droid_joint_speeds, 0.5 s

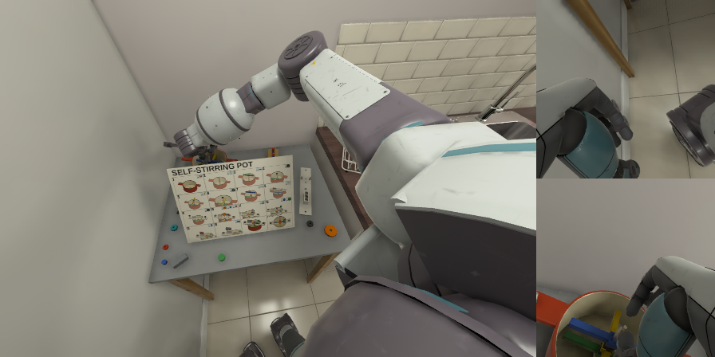R joints 99 29 -123 87 46 -73 129, 797 -198 903, 15 -3 -99, 66 -74 12, 13, tips 24 35 133, 26 81 135, 9 55 90. L joints -37 18 -9 114 2 -55 19, 80 221 561, -45 -1 -89, -89 0 45, 30, tips 21 -33 153, 30 -83 154, 6 -83 155. Torso joints 558. Base. Head -36 51. Camera 104 -45 1533, 51 -37 -78, -59 -81 0

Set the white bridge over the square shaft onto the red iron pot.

[0.06, 0.03, 0.02, 0.05, 0.04, -0.04, -0.04, 0.90, 0.000, 0.000, 0.000, 0.000, 0.000, 0.000, 0.000, -0.002, 0.003, 0.00, 0.00, 0.00, 0.00, 0.00, 0.00, 0.00, 0.75, 0.000, 0.000, 0.000, 0.000, 0.000, 0.000, 0.000, 0.000, 0.000, 0.000, 0.000, 0.000, 0.000, 0.00, 0.00]
